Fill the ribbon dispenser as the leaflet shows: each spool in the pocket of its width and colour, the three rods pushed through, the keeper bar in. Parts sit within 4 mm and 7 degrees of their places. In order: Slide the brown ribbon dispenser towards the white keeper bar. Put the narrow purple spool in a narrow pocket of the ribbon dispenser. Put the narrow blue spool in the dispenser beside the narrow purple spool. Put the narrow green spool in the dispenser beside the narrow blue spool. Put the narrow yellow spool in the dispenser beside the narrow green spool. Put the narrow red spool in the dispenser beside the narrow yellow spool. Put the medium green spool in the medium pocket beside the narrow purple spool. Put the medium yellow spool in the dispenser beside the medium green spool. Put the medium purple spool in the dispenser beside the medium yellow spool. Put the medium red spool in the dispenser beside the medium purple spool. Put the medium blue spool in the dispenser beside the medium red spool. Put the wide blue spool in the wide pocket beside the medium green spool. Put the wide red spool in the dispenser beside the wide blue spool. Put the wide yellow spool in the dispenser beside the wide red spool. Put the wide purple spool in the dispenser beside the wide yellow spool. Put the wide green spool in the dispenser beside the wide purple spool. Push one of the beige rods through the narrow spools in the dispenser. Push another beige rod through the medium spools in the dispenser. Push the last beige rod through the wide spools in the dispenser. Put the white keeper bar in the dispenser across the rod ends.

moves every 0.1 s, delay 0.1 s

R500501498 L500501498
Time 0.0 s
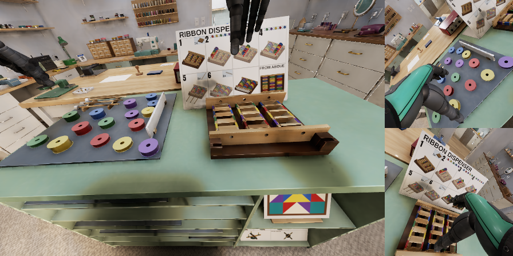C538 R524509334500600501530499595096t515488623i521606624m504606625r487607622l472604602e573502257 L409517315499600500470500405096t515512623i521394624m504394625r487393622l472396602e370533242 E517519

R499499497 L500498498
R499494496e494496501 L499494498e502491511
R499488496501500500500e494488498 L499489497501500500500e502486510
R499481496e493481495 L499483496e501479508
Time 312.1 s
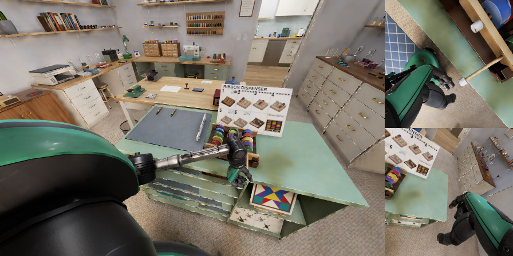C540 R616551293499600500558501581046t515505624i515589626m507544574r490540566l478539560e598491183 L556636322573564476561423479014t515467625i523439626m506439626r490460566l478461559e452592306 E536538

hold
L501500506500500501500
L504500513499501501500e522491509
L506499518
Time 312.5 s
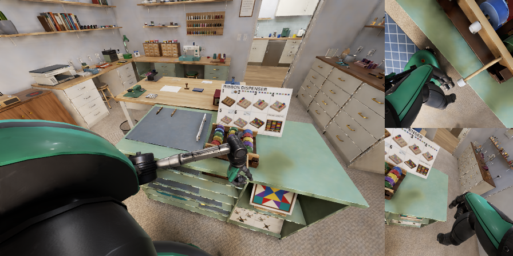C540 R616551293499600500558501581046t515505624i515589626m507544574r490540566l478539560e598491183 L557636324572564475561424479014t515467625i523439626m506439626r490460566l478461559e454591307 E536538

L506499521
L506499522
L506499522
L506499522
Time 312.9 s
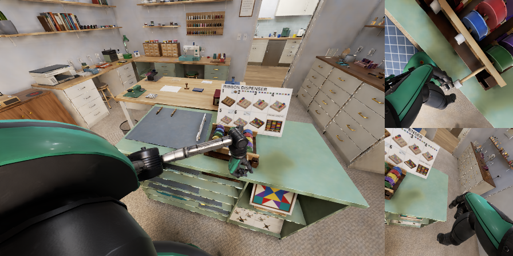C540 R616551293499600500558501581046t515505624i515589626m507544574r490540566l478539560e598491183 L560635334572564474561424480014t515467625i523439626m506439626r490460566l478461559e459588310 E536538

L506499522
L505500520
L504499517
L503499513
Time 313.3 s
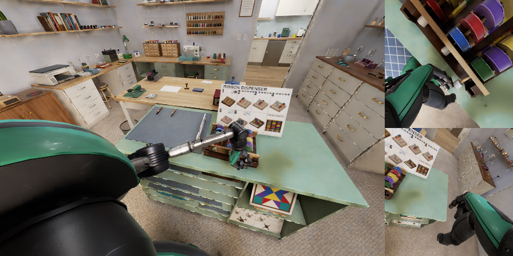C540 R616551293499600500558501581046t515505624i515589626m507544574r490540566l478539560e598491183 L563635343572564474561423480014t515467625i523439626m506439626r490460566l478461559e464585312 E536538

L502500510
L502500509
L501499508
L500499504
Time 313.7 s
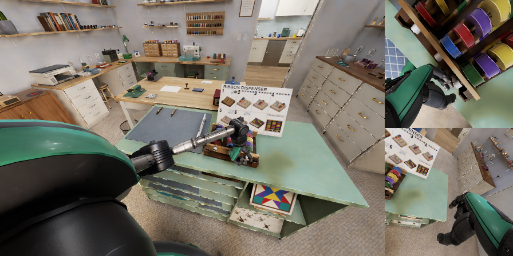C540 R616551293499600500558501581046t515505624i515589626m507544574r490540566l478539560e598491183 L565635347572564474561424479014t515467625i523439626m506439626r490460566l478461559e467583312 E536538

hold
hold
hold
L497497493t500501500i500499500
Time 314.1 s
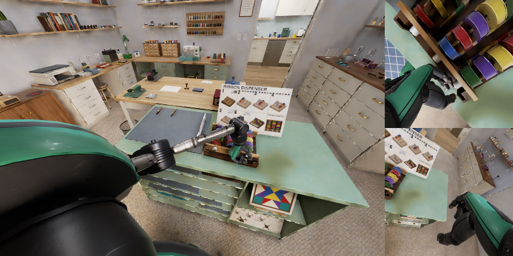C540 R616551293499600500558501581046t515505624i515589626m507544574r490540566l478539560e598491183 L565635348572564474561424479014t515467625i523439626m506439626r490460566l478461559e467583313 E536538

L495491489t500506500i500494500m500495500
L495479490
L496468494e510487509
L494463493
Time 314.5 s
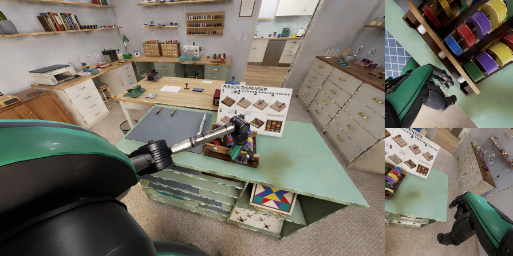C540 R616551293499600500558501581046t515505624i515589626m507544574r490540566l478539560e598491183 L564626345572564475561424479024t515473625i523433626m506434626r490460566l478461559e465582314 E536538

L492465490500500500500
L492473490
L494483491
L496492494
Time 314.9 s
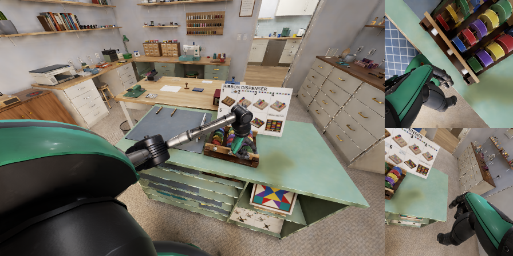C540 R616551293499600500558501581046t515505624i515589626m507544574r490540566l478539560e598491183 L561614342572565475561424479025t515473624i523433626m506434626r490460566l478461559e462581316 E536538

hold
hold
hold
B500501499
B500507495
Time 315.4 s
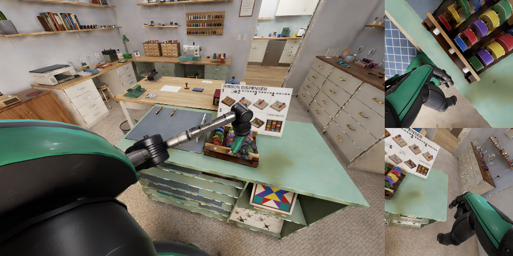C540 R616551293499600500558501581046t515505624i515589626m507544574r490540566l478539560e598491183 L561614341572565475561424479025t515473624i523433626m506434626r490460566l478461559e462581316 E536538

B499515489
B499524483
B498531478
B498539473
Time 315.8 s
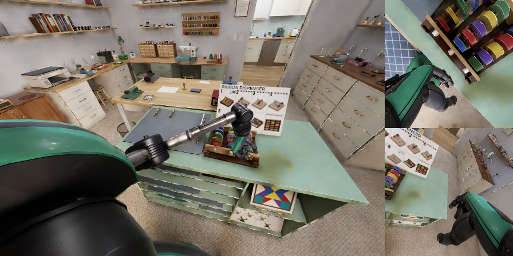C540 R616551293499600500558501581046t515505624i515589626m507544574r490540566l478539560e598491183 L561614341572565475561424479025t515473624i523433626m506434626r490460566l478461559e461581316 E536538

B498545468
B499550464
B498554461
B498557459
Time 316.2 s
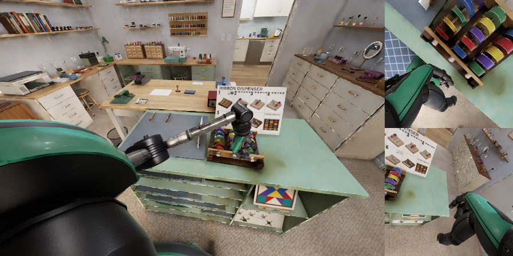C540 R616551293499600500558501581046t515505624i515589626m507544574r490540566l478539560e598491183 L561614341572565475561424479025t515473624i523433626m506434626r490460566l478461559e462581316 E536538

B498559457
B499561457
B498561457
B498558458
